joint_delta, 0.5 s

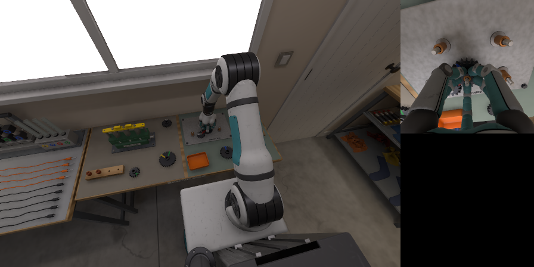R joints 0 46 101 0 32 156, 593 1 31, 0 0 -100, -91 -42 0, 22, tips 0 -16 146, 15 -5 146, 11 15 146, -13 18 146, -18 -6 146. Torso joints 772. Base. Head -12 56. Camera 13 172 854, 54 -12 -83, -21 -98 0

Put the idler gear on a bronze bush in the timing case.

R500500501500499500503t500498499i501499500m501501500r499501500l499499500 E499500
